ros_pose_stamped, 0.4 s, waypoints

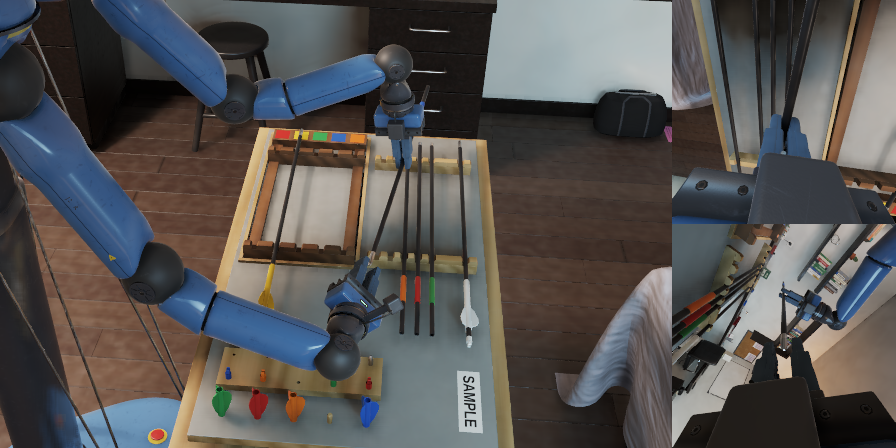R 589 -43 176, 15 99 0, -70 11 70, 19. L 644 318 175, 15 -2 -99, -98 15 -15, 8. Base. Camera 626 -1285 1229, -6 79 -61, 100 9 1
right_pose: {position: {x: 0.5888, y: -0.0431, z: 0.1756}, orientation: {x: -0.223, y: 0.672, z: 0.628, w: 0.323}}
right_gripper: {position: 0.0189}
left_pose: {position: {x: 0.6445, y: 0.3177, z: 0.1748}, orientation: {x: -0.650, y: 0.756, z: -0.056, w: 0.049}}
left_gripper: {position: 0.0079}
base: {forward: 0.0000, left: 0.0000, turn_left: 0.000}

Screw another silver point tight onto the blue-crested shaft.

right_pose: {position: {x: 0.5887, y: -0.0446, z: 0.1757}, orientation: {x: -0.489, y: 0.508, z: 0.431, w: 0.563}}
left_pose: {position: {x: 0.6453, y: 0.3232, z: 0.1747}, orientation: {x: -0.718, y: 0.692, z: -0.062, w: 0.043}}
left_gripper: {position: 0.0000}
base: {forward: -0.0001, left: 0.0000, turn_left: 0.000}
